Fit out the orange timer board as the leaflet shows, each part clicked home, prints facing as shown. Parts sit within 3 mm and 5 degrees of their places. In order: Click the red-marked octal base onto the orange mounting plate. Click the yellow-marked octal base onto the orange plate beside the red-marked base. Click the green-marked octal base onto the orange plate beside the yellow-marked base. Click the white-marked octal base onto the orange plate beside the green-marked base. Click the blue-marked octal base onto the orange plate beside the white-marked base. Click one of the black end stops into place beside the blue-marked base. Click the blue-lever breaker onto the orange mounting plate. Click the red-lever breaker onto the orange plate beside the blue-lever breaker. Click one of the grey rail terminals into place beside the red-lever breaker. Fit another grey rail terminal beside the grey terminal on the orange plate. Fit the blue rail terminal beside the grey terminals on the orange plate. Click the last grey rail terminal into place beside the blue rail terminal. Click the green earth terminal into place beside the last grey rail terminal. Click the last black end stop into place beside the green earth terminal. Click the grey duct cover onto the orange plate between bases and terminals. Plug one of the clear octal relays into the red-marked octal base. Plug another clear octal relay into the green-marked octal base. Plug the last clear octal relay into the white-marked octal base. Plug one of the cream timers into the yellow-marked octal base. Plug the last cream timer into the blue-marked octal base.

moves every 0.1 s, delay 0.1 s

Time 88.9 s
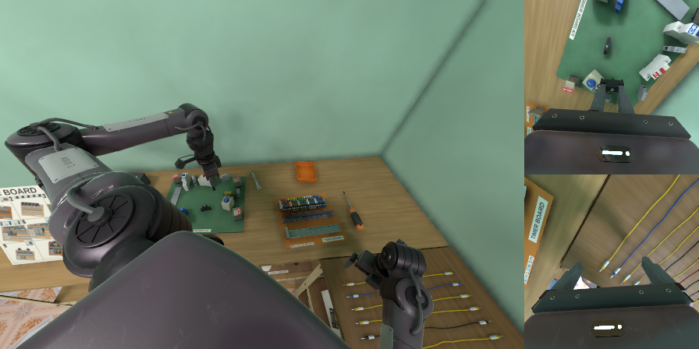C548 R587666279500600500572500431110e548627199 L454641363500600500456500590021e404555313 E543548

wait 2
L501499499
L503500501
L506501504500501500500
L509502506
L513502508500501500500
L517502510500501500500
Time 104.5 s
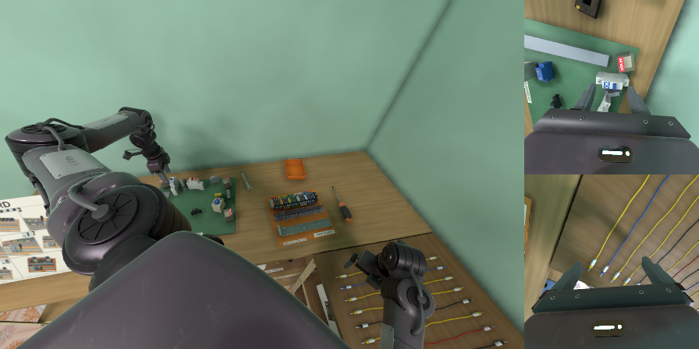C548 R588666279500600500572500431110e548627199 L397651381500600500477500597058e405555313 E543548

hold
hold
L500508499
L500517499
L501522499
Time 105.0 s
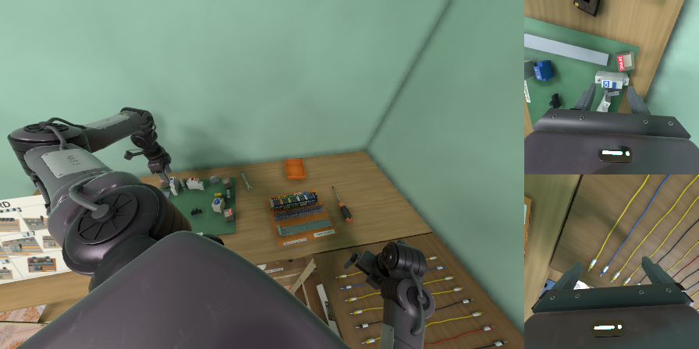C548 R588666279500600500572500431110e548627199 L397654382500600500477500597058e406555315 E543548

L501522499
L500515499
L500507498
L500502498
Le503496504
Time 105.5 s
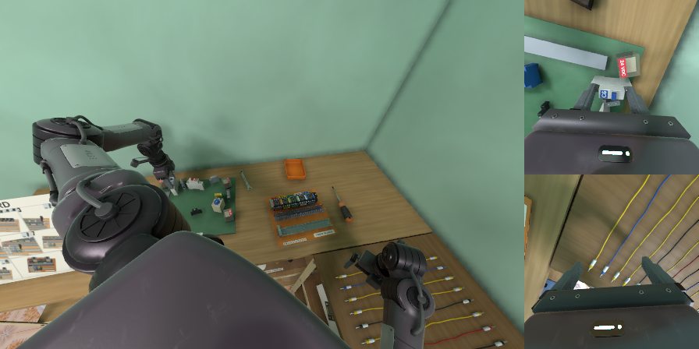C548 R587666279500600500572500431110e548627199 L397663382500600500477500597058e408555318 E543548

hold
hold
L501499499
hold
hold
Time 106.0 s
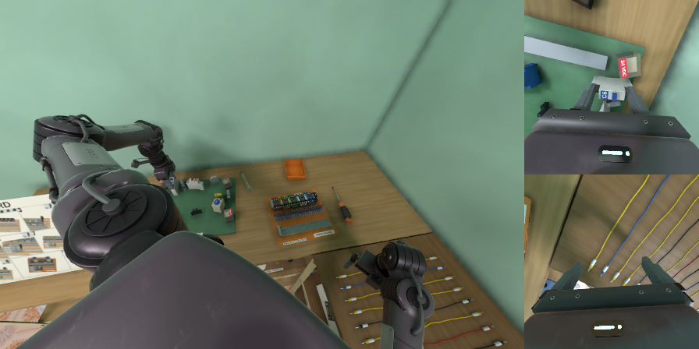C548 R587666279500600500572500431110e548627199 L397664382500600500477500597058e409554318 E543548

L500498498500500500460
L500498498500500500460
L500499499500500500460
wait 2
L500498498500500500460
L500498498501500500490
L500498498501500500490
